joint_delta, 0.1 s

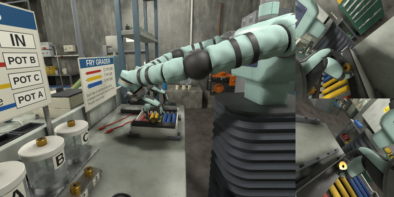R joints 76 28 -81 62 155 -129 -93, 445 -123 962, 1 -1 -100, -99 -14 -1, 23, tips 12 21 104, 19 56 106, 4 57 105. L joints 75 16 -69 40 153 -136 -87, 477 83 959, 0 -1 -100, 100 6 0, 23, tips 14 -19 104, 18 -55 106, 3 -55 105. Torso joints 349. Base. Camera 460 731 1229, 6 -96 -26, -100 -5 -4

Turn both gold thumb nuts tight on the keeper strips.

R464567537547474668624485t501507499i499494499m500498499 L523453463488496373373485t498492499i500505499m501503499 B500500500
